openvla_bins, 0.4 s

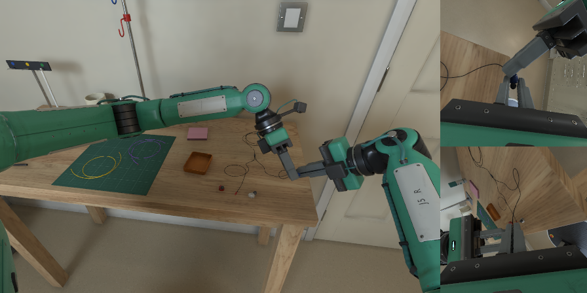R 210 64 586, -64 26 73, 42 90 5, 2. L 181 69 580, 44 90 4, -10 10 -99, 15. Camera 513, 0 -80 -60

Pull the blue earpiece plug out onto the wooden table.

130 126 131 128 128 128 0 128 128 128 128 128 128 0
